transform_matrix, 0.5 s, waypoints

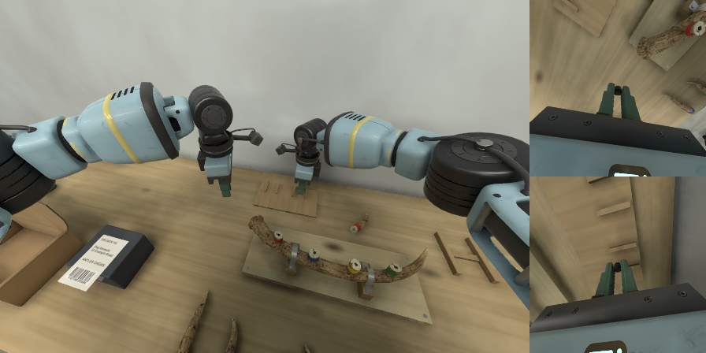R 624 -124 906, 0 0 -100, 96 -26 0, 13. L 513 98 1019, 0 -1 -100, -99 -10 0, 13. Base. Head 0 42. Camera 174 0 1368, 74 0 -67, 0 -100 0
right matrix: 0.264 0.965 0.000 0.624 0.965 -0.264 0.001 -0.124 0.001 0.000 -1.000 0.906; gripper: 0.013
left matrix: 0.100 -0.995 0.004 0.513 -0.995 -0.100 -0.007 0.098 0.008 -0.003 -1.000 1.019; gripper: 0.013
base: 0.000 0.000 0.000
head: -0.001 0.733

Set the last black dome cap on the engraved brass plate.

right matrix: 0.544 0.839 -0.004 0.540 0.839 -0.544 0.000 -0.100 -0.002 -0.004 -1.000 0.969; gripper: 0.000
left matrix: 0.091 -0.996 0.007 0.495 -0.996 -0.091 0.004 0.118 -0.003 -0.007 -1.000 1.041; gripper: 0.000
